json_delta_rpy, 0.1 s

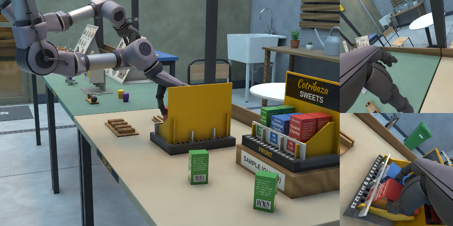R 493 -337 116, -2 -10 -99, 89 -45 2, 26, tips 15 18 125, 23 73 125, 5 45 63, -12 43 56, -28 40 51. L 687 98 252, 23 -4 -97, -83 -54 -17, 96, tips 15 12 123, 26 -105 124, 5 -106 125, -16 -106 122, -40 -102 103. Base. Camera -436 -1341 460, 65 72 -25, 74 -67 1

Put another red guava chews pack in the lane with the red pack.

{"right": {"grip": 0.28}}
